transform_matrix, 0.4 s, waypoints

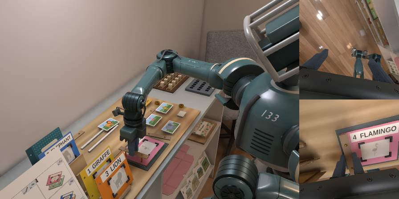R 408 -271 64, -1 0 -100, -69 -72 0, 19. L 393 339 265, 0 0 -100, 0 -100 0, 110. Base. Camera 633 662 827, -25 -83 -49, -96 28 2
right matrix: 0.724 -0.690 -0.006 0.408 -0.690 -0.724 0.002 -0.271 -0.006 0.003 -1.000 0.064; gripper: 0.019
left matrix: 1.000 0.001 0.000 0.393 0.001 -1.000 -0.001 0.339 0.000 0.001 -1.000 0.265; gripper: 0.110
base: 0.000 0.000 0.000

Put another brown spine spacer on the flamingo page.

right matrix: 0.725 -0.689 -0.005 0.408 -0.689 -0.725 0.001 -0.270 -0.005 0.003 -1.000 0.059; gripper: 0.000
left matrix: 1.000 0.002 0.000 0.393 0.002 -1.000 -0.001 0.339 0.000 0.001 -1.000 0.265
base: -0.001 0.000 0.000
